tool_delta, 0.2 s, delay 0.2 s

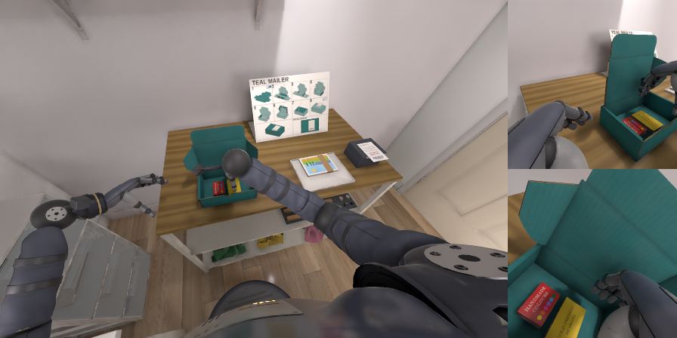R -80 511 390, 0 100 2, -21 -2 98, 86, tips 15 -5 124, 21 97 125, 4 97 125, -12 98 121, -28 94 107. L -315 489 290, 68 73 9, -5 17 -98, 96, tips 15 12 123, 21 -104 125, 4 -106 125, -13 -107 122, -28 -105 102. Base. Head -14 50. Camera 1424, 0 77 64, 100 0 0

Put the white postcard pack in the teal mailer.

R427462485500500500501t500500500i500501500m500500500r500500500l499505499 L501500500500500500500t500500500i500498500m500500500r500500499l500500500
